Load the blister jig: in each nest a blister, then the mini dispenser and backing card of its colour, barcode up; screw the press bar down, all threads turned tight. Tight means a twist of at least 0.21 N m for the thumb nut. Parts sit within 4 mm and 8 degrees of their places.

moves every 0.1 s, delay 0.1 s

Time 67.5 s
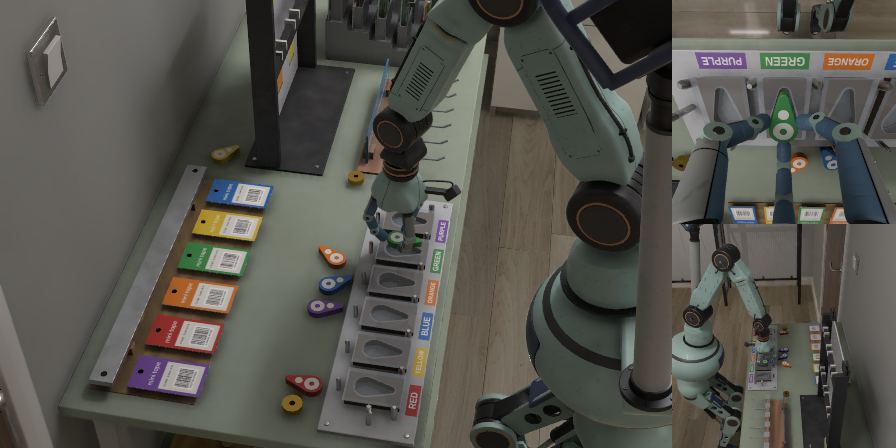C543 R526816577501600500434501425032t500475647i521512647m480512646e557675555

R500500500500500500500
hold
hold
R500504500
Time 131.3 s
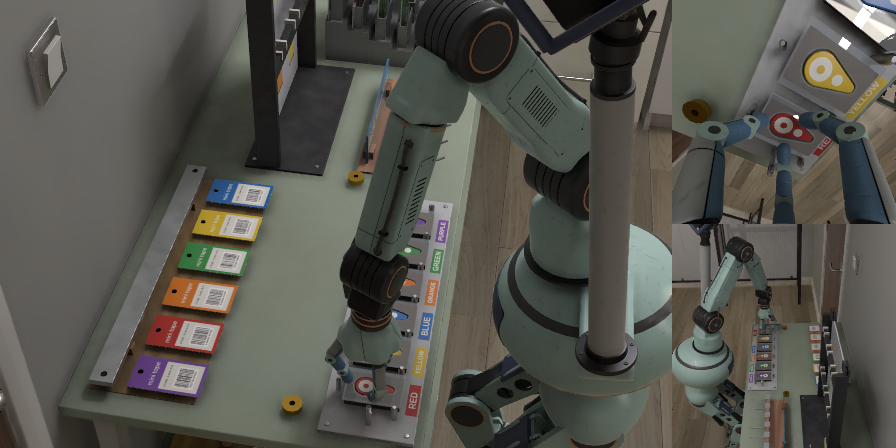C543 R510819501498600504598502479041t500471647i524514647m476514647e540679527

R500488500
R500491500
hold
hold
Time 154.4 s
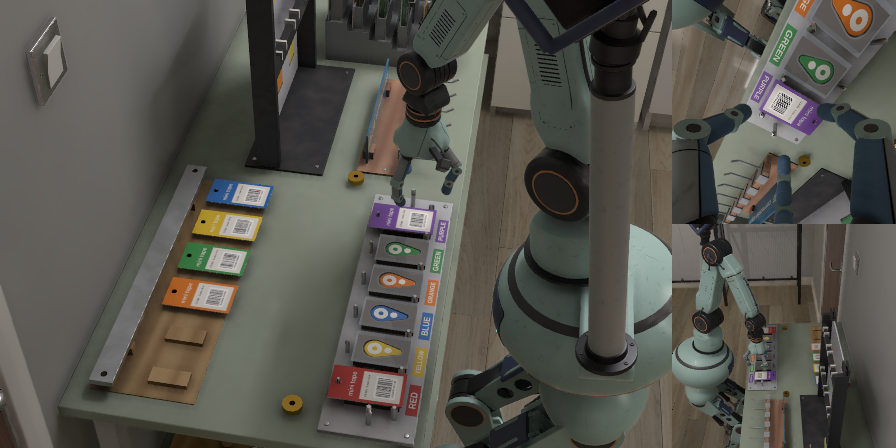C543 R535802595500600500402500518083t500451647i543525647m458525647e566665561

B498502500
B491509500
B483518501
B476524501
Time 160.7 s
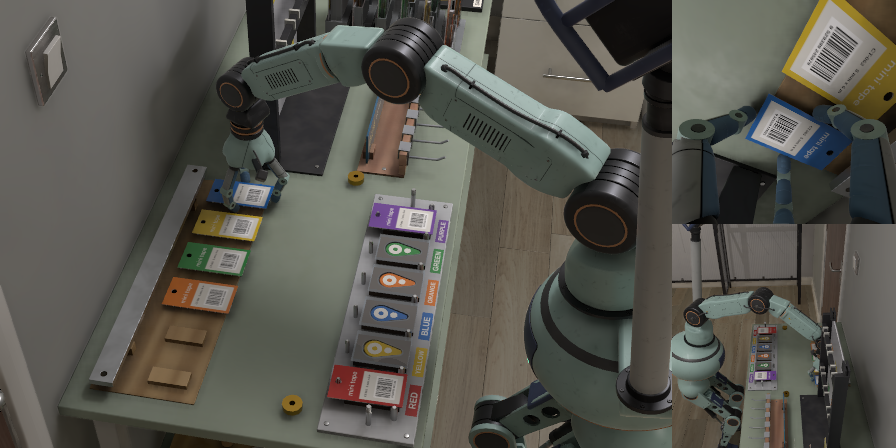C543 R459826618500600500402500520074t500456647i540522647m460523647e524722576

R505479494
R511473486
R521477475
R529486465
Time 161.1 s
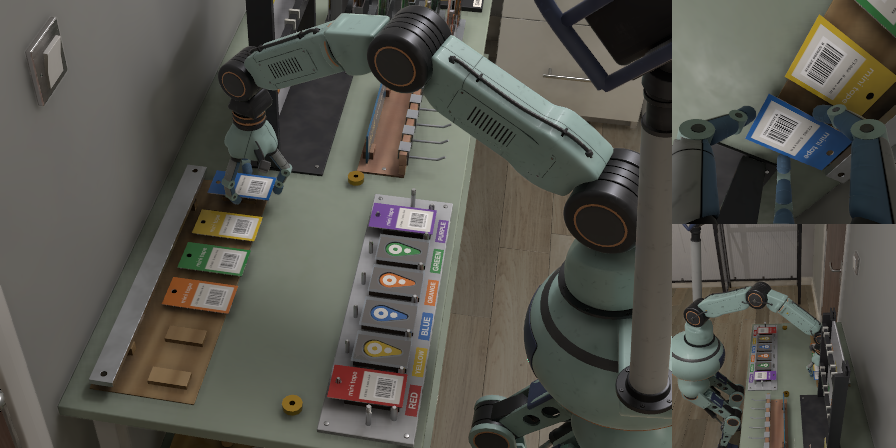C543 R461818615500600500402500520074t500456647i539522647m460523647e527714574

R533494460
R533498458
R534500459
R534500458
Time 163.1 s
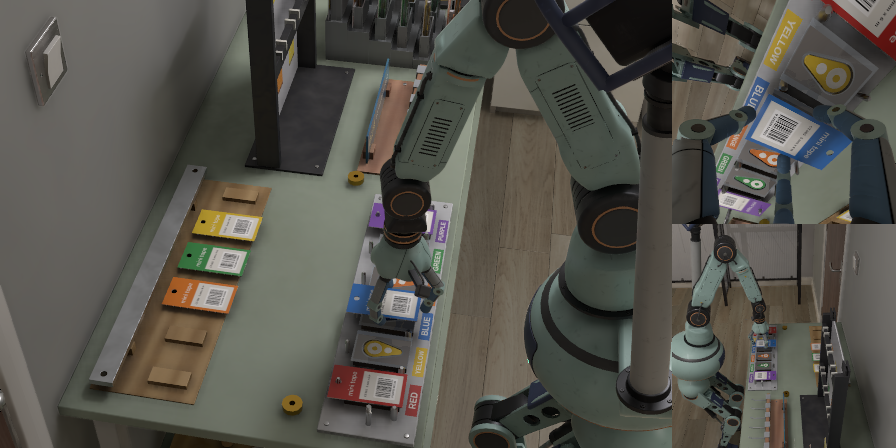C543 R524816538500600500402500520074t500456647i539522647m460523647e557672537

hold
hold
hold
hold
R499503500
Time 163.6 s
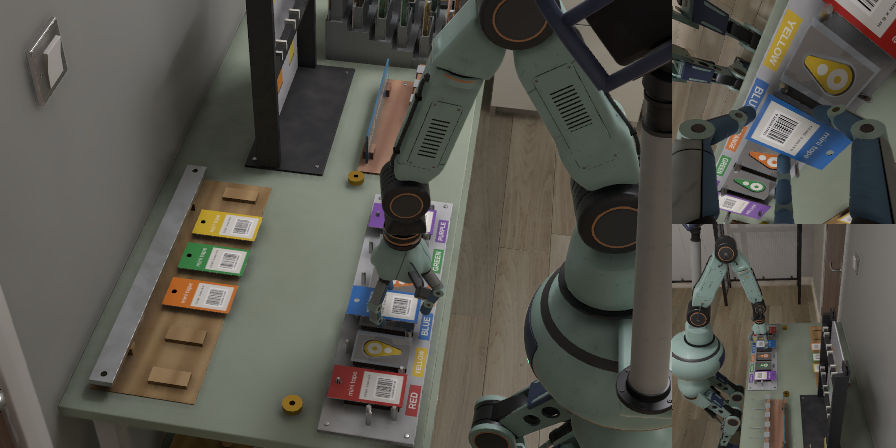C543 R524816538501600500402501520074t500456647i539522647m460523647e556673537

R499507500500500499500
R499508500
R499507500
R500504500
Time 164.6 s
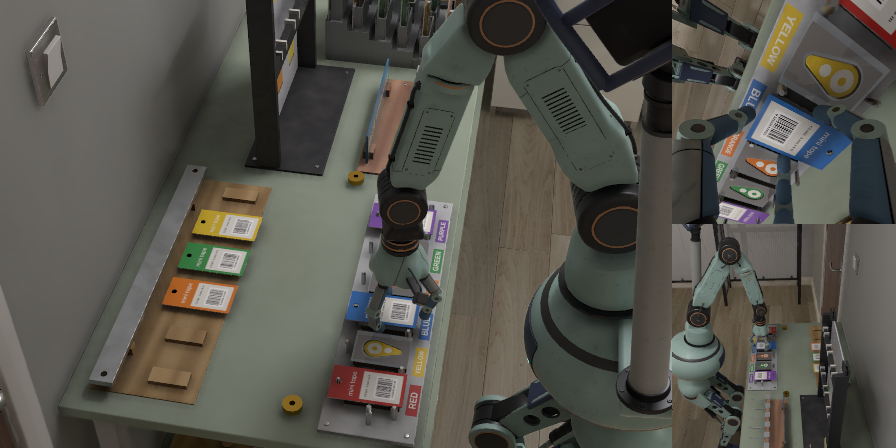C543 R524820538501600500402501520076t500455647i540523647m460523647e552675538

hold
hold
R499499500
R496495502
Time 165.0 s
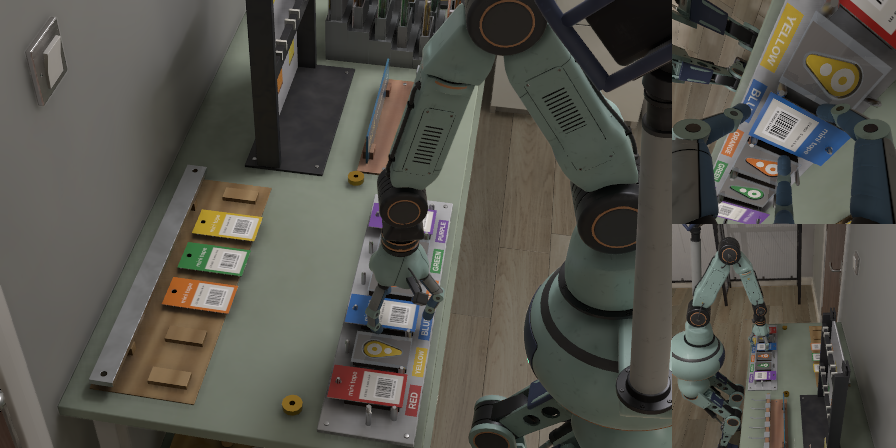C543 R524820538501600500402501520084t500450647i543525647m457525647e553675538

R489492506
R475493512
R462496518
R454499523
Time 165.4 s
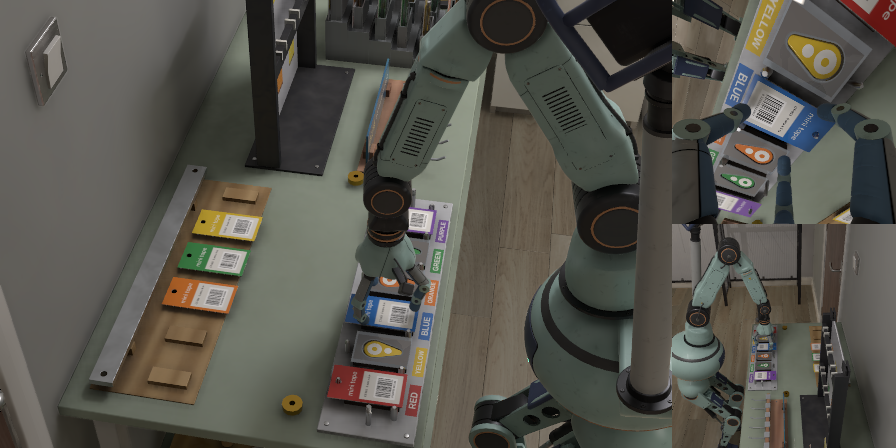C543 R516817542501600500402501520085t500450647i543525647m456525647e553675539

R451501524
R450501525
R450500525
R450500525
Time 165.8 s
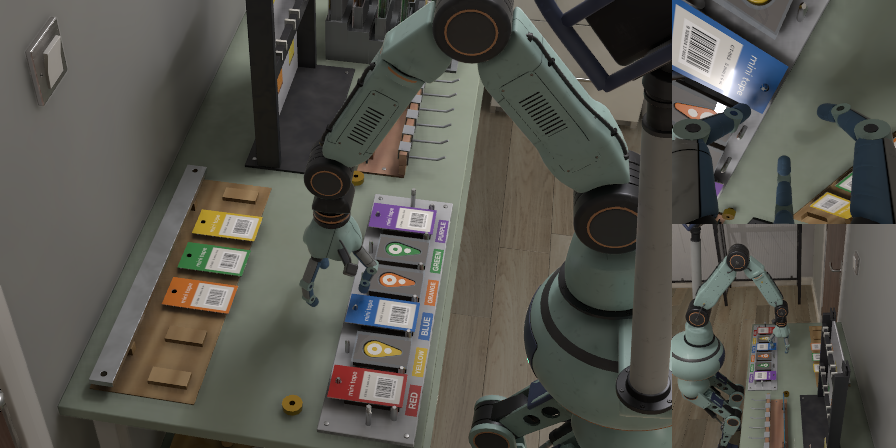C543 R495817552502600500402502520085t500450647i543525647m456525647e544681543

R450500524
R450500524
R450500525500500502500
R450501525
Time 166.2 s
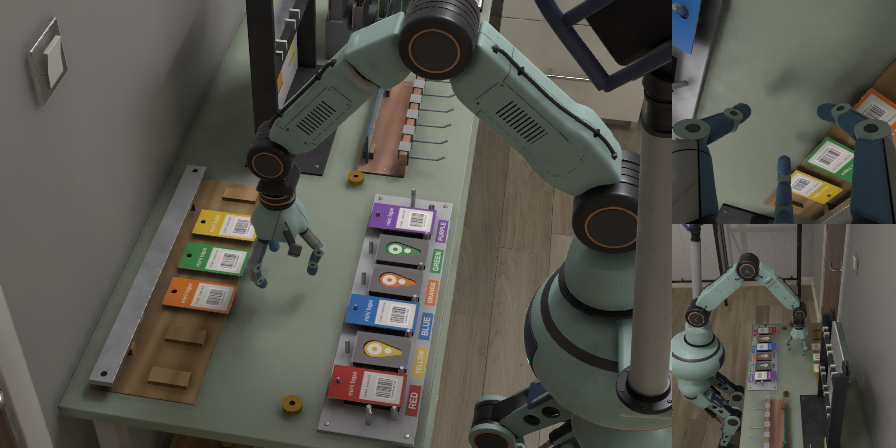C543 R470817564502600499402502520085t500450647i543525647m456525647e531694549

R452502523
R457504521
R467506516
R481508509
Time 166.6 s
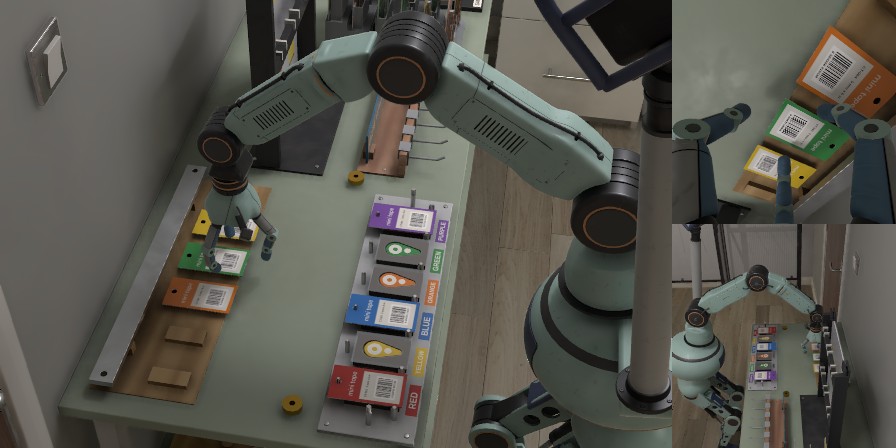C543 R452819573501600499402501520085t500450647i543525647m456525647e522708554

R492508504
R498504501
hold
hold
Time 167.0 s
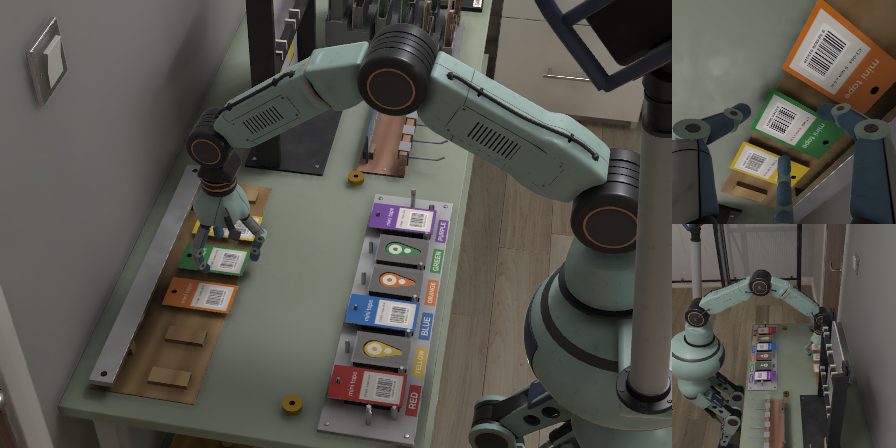C543 R450821574501600499402501520085t500450647i543525647m456525647e521711554

hold
hold
R500505499
R500510499501499500500
R499512500
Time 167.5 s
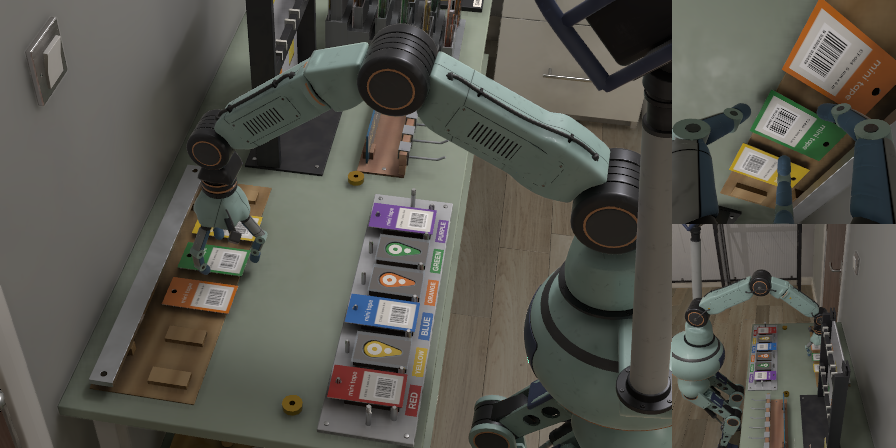C543 R450822574500600500402500520085t500450647i543525647m456525647e521711554

R499510500
R500506500
hold
hold
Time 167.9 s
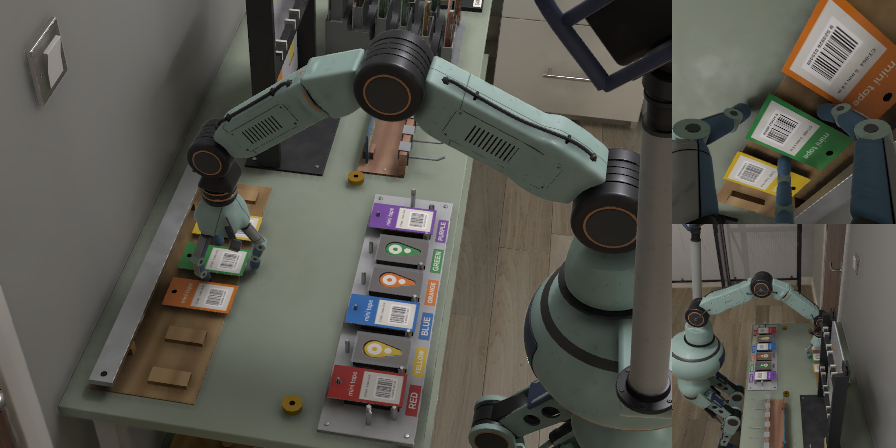C543 R450826574500600500402500519085t500450647i543525647m456525647e519714554

hold
Rt500505500i496497500m504497500
hold
Rt500505500i496497500m504497500
Rt500501500i498499500m502499500
Rt500501500
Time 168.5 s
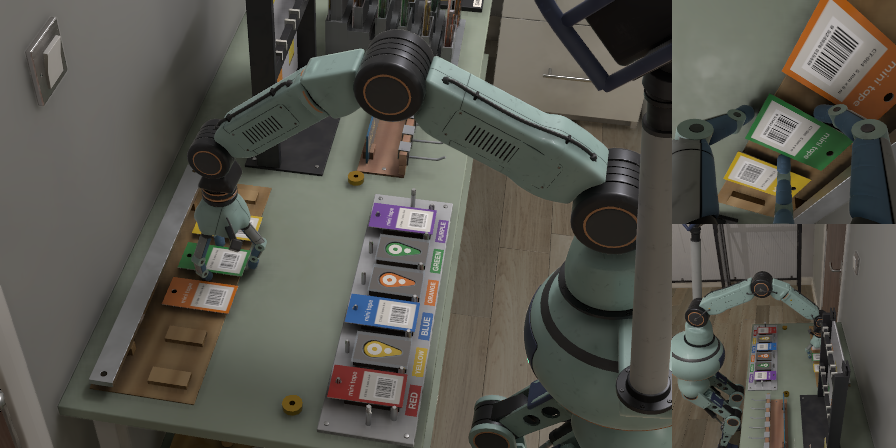C543 R450826574500600500402500519075t500455647i540523647m460523647e519714554

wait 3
R500496500
R500490500
R505482500
R514474500
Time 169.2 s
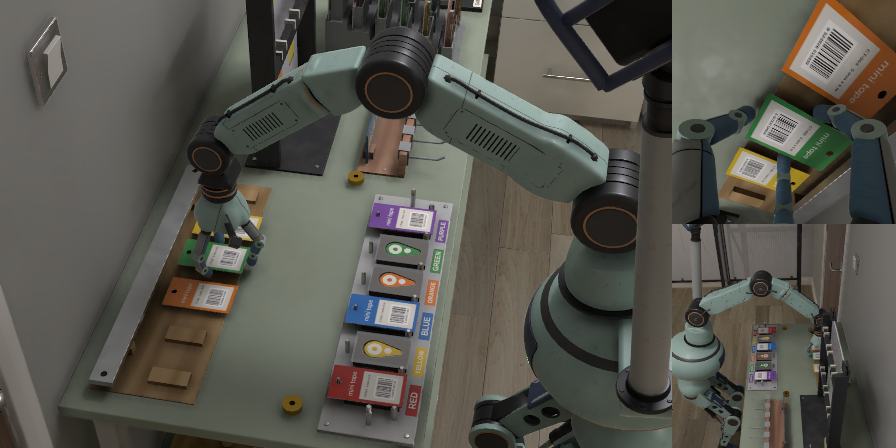C543 R450823574500600500402500519075t500455647i540523647m460523647e520713554

R527474501
R541482501
R550491502
R553497502
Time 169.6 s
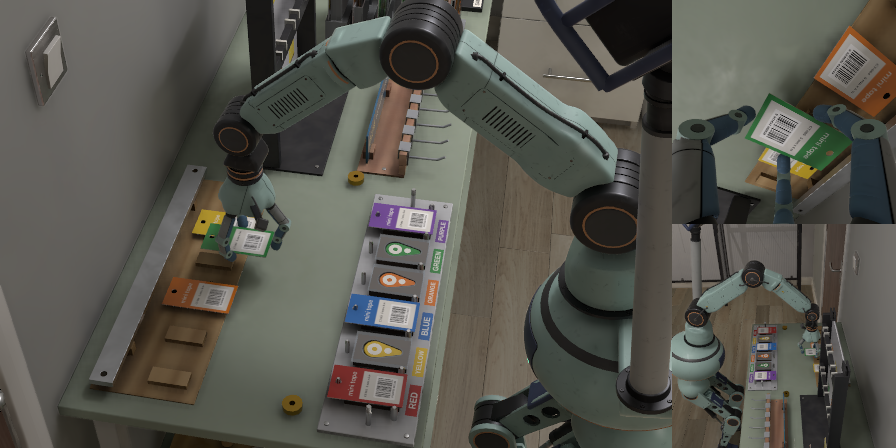C543 R467814574500600500402500519075t500455647i540523647m460523647e531695553

R554500501
R552500502
R553500502
R553500502
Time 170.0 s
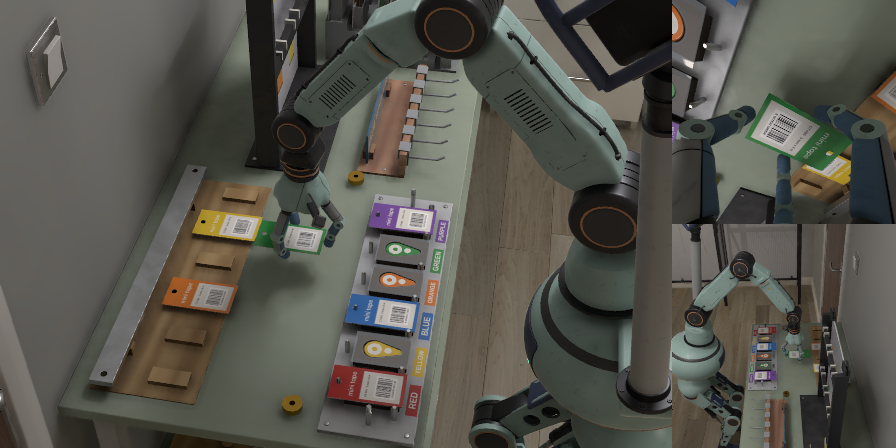C543 R487814575500600500402500519075t500455647i540523647m460523647e540687553

R552500501499501499500
R553500501
R553500502
R552500502
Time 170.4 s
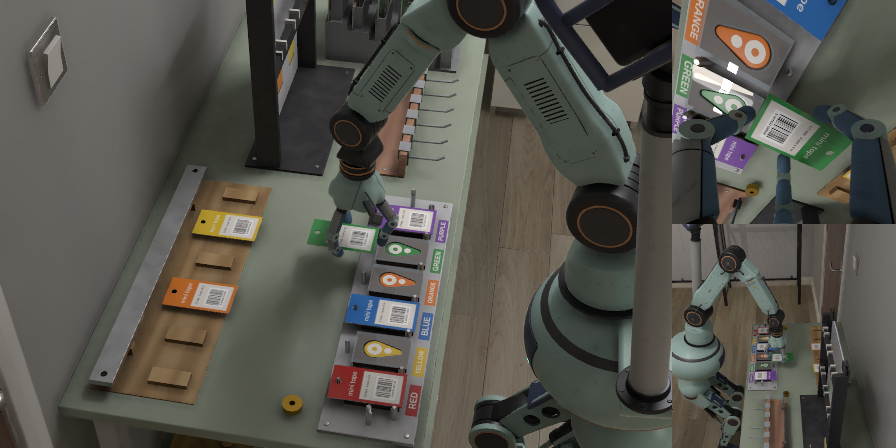C543 R513814576500600499402500520075t500455647i540523647m460523647e553677553

R548501501
R540503501
R528505501
R514507501
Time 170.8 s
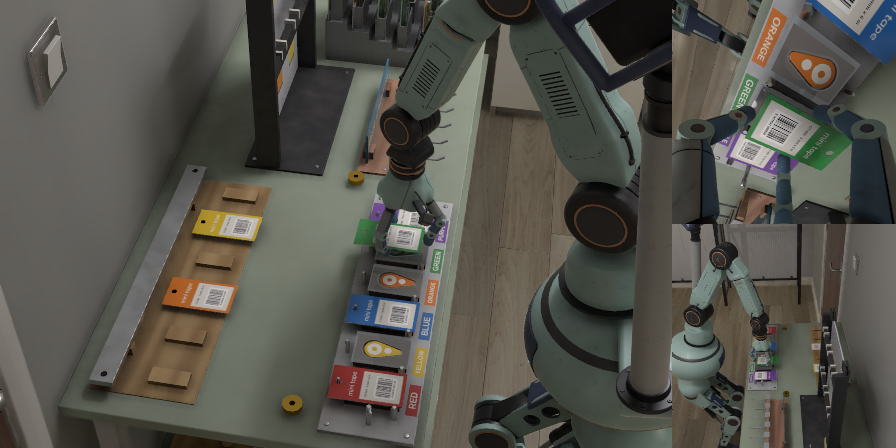C543 R529814576500600499402500520075t500455647i540523647m460523647e559673553

R505506500
R501504500
R500501500
hold
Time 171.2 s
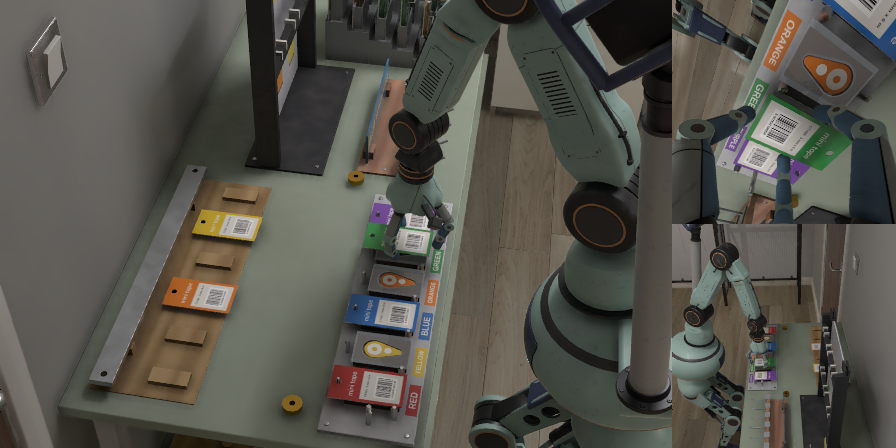C543 R532816576500600499402500520075t500455647i540523647m460523647e559674554

hold
hold
R498503500500499497500
R498507500501499495500
R498508501
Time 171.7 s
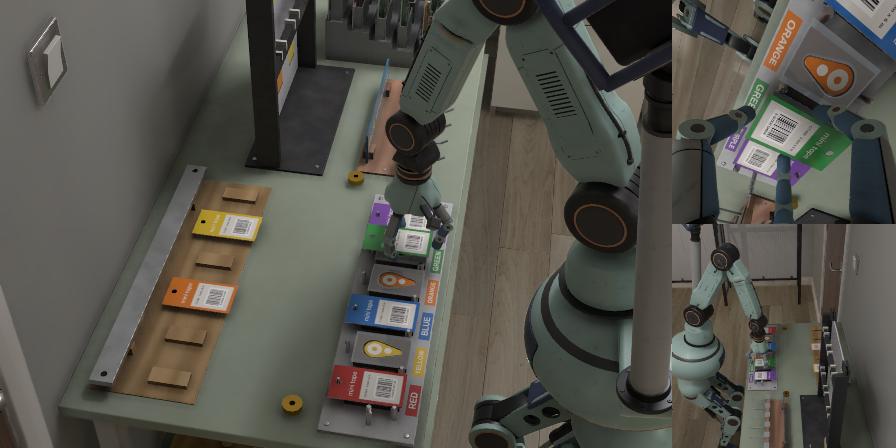C543 R531818576504600500402504519075t500455647i540523647m460523647e557675554

R499507500500500499500
R500504500
hold
hold
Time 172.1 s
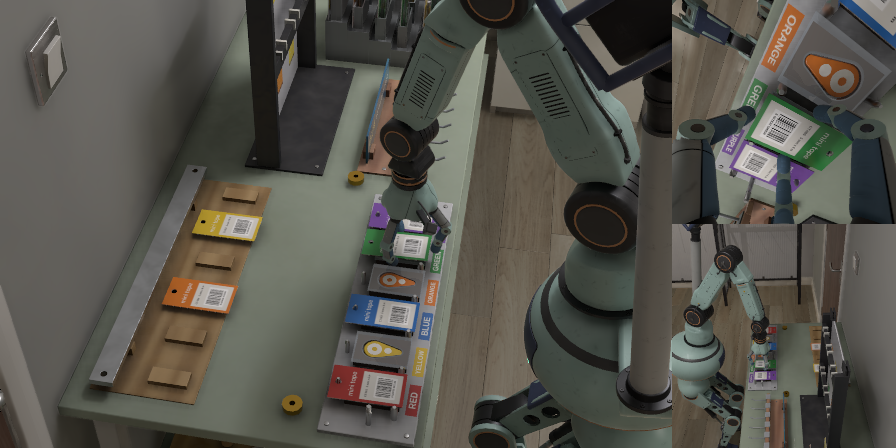C543 R531820576505600500402505519075t500455647i540523647m460523647e555676555

hold
hold
Rt500497500i501501500m499501500
Rt500495500i503502500m497502500
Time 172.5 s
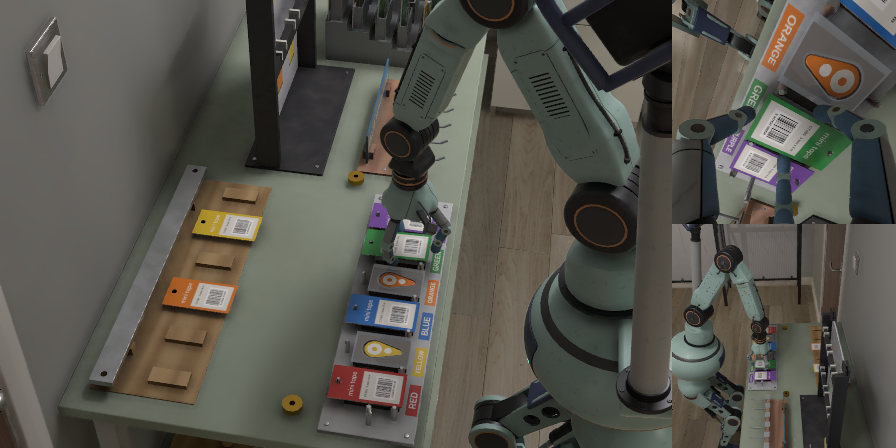C543 R531820576505600500402505519075t500455647i540523647m460523647e555676555

Rt500495500i504503500m496502500
Ri503502500
hold
R499496501t500499500m499501500
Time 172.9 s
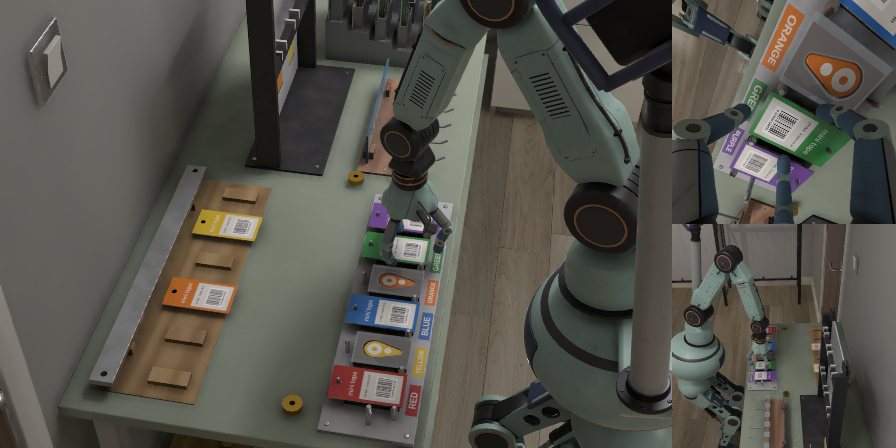C543 R531820576505600500402505519083t500450647i543525647m457524647e555676555

R497491501i502501500m498501500
R487489503m499501500
R471491507
R458495511
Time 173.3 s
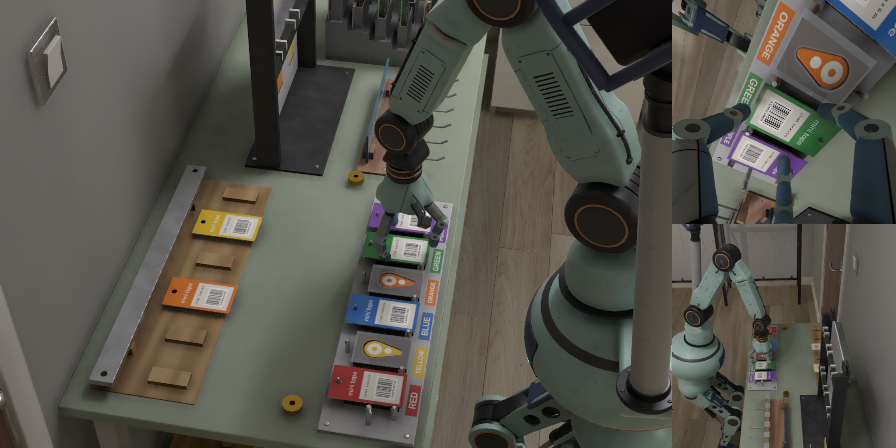C543 R525816578505600500402505519086t500449647i544526647m456525647e555676554

R449498513500500501500
R447500513
R447500514500500502500
R446500514
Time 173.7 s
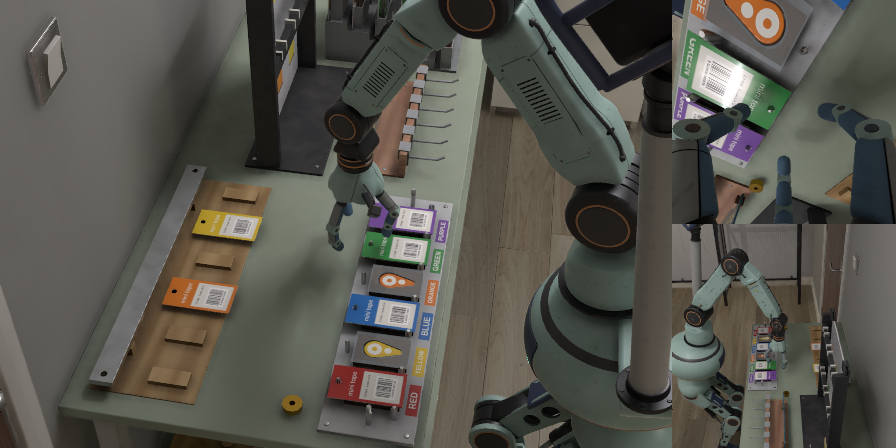C543 R505815583504600500402504519086t500449647i544526647m456525647e548681556

R447500514
R446500513500500502500
R447500513
R446501514500500502500
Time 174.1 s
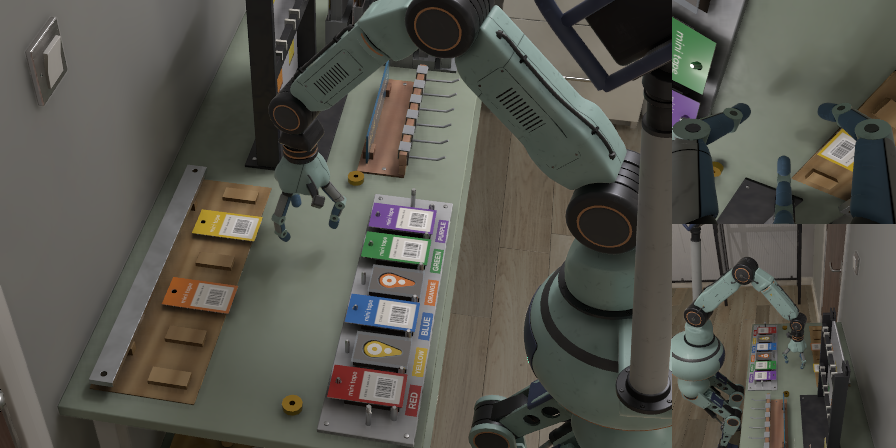C543 R482815589503600500402503519086t500449647i544526647m456525647e538691560

R446502514500500502500
R450504513
R459508510500500502500
R472511507
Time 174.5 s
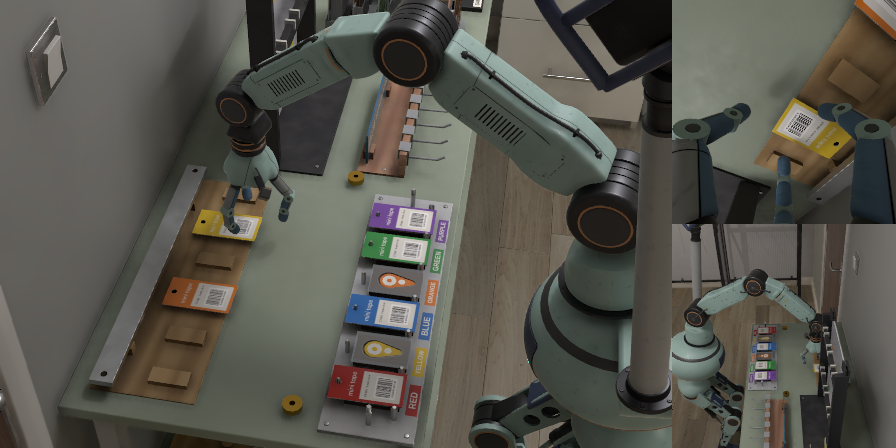C543 R458817595502600499402502520086t500449647i544526647m456525647e525709564

R486512504
R495509502
hold
hold
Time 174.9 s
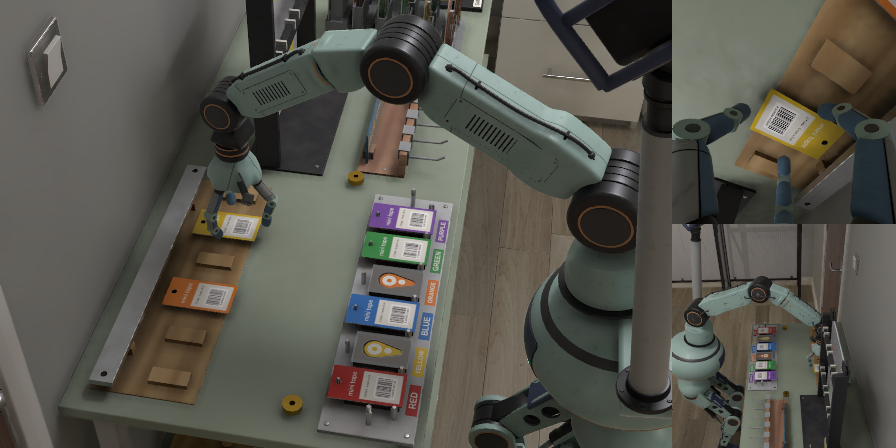C543 R454821596501600499402501519086t500449647i544526647m456525647e523714565

hold
hold
hold
R501505500
R501511500501501500500
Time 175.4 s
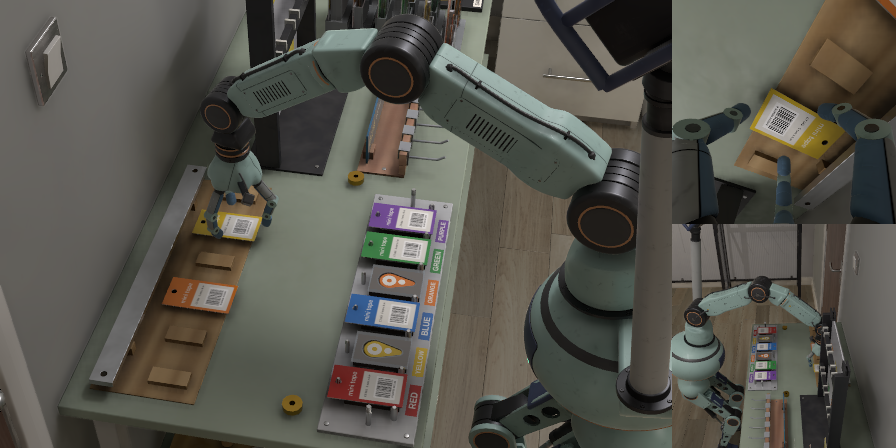C543 R454821596500600499402500519086t500449647i544526647m456525647e523714565

R501512500
R500510499
hold
R500502500
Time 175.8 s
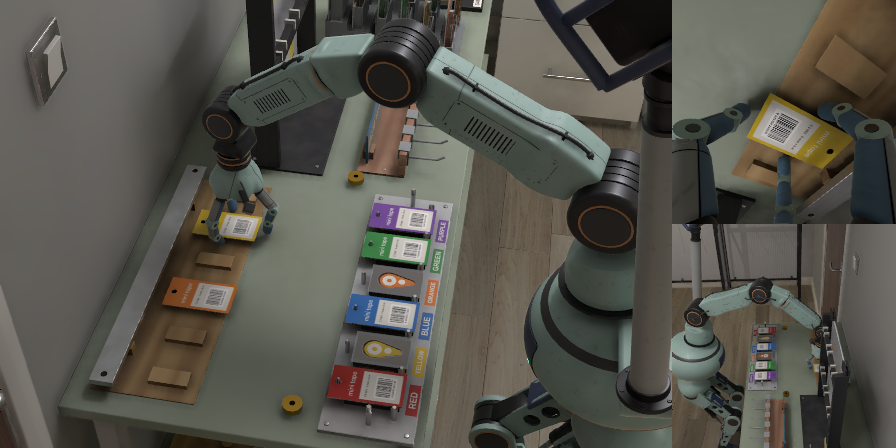C543 R455826596500600500402500520086t500449647i544526647m456525647e522716565

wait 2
Rt500505500i496498500m504498500
hold
Rt500505500i496497500m504498500
Rt500504500i496497500m504498500
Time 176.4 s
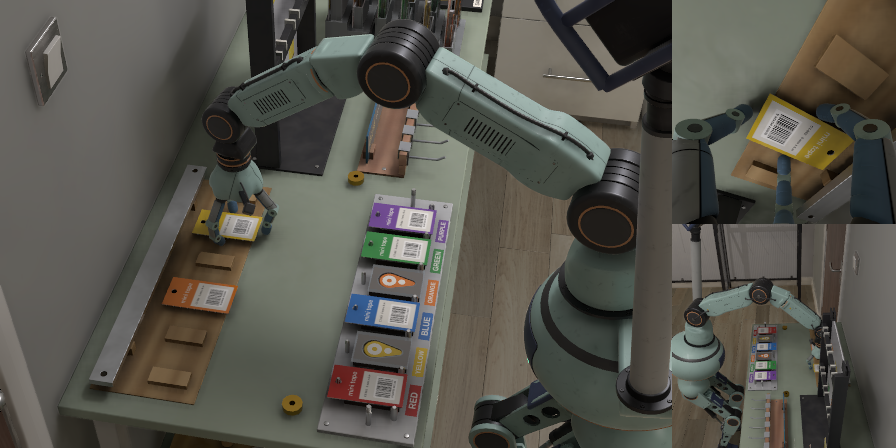C543 R455826596500600500402500520079t500454647i541524647m459524647e522716565

Rt500501500i498499500m502499500
Rt500501500
R500499500
R500494500
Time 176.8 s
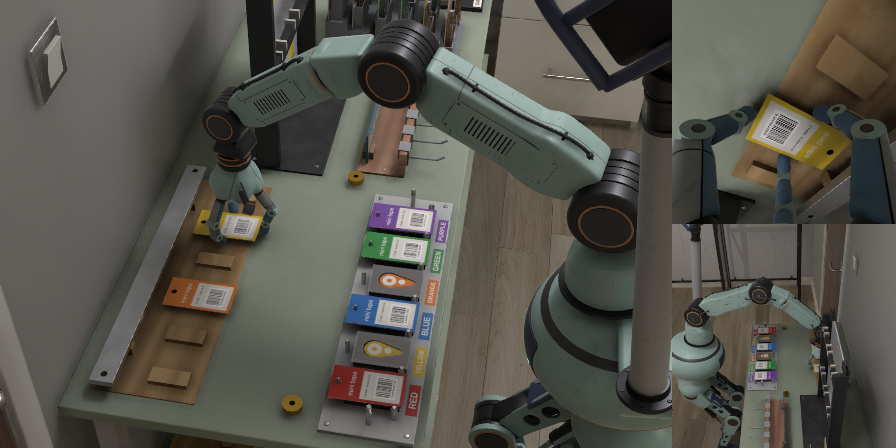C543 R455826596500600500402500520075t500456647i540523647m460523647e522716565

R501488499
R505479494
R511473487
R520477476
